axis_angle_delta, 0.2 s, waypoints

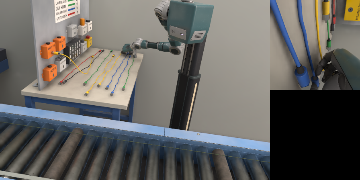R -44 -674 854, -52 -55 -65, 73 -68 -1, 8, tips 17 30 106, 18 64 108, 7 43 70, -10 40 61, -21 39 55. Base. Camera 1139 988 1486, -56 -71 -43, -81 58 9

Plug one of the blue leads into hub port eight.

position: -0.1 -0.1 -0.1; gripper: 0.8; thumb: 0.0 0.1 0.0; index: 0.0 0.0 0.0; middle: -0.1 0.0 0.3; ring: 0.0 -0.1 0.1; little: 0.0 0.0 0.3
base: 0.0 0.0 0.0
